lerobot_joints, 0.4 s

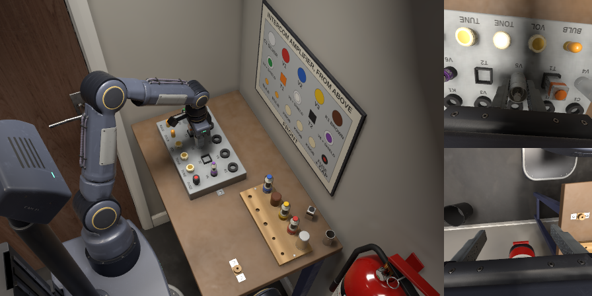R joints -19 -7 -18 107 -22 80 4, 329 -300 222, 0 0 -100, -3 100 0, 110. L joints 14 21 -9 95 -18 58 -11, 439 396 84, 0 0 -100, -3 100 0, 27. Torso joints 495. Camera 166 -464 1224, 23 56 -80, 92 -39 0
{"right_j1.pos": -19.5, "right_j2.pos": -7.2, "right_j3.pos": -18.2, "right_j4.pos": 107.4, "right_j5.pos": -22.4, "right_j6.pos": 80.4, "right_j7.pos": 3.7, "right_grip.pos": 100, "left_j1.pos": 13.7, "left_j2.pos": 21.0, "left_j3.pos": -8.8, "left_j4.pos": 94.7, "left_j5.pos": -18.2, "left_j6.pos": 57.9, "left_j7.pos": -11.3, "left_grip.pos": 25, "t1.pos": 494.6}

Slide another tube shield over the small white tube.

{"right_j1.pos": -19.5, "right_j2.pos": -7.2, "right_j3.pos": -18.2, "right_j4.pos": 107.4, "right_j5.pos": -22.4, "right_j6.pos": 80.4, "right_j7.pos": 3.7, "right_grip.pos": 100, "left_j1.pos": 13.7, "left_j2.pos": 21.2, "left_j3.pos": -8.9, "left_j4.pos": 95.0, "left_j5.pos": -18.3, "left_j6.pos": 57.4, "left_j7.pos": -11.2, "left_grip.pos": 37, "t1.pos": 494.6}
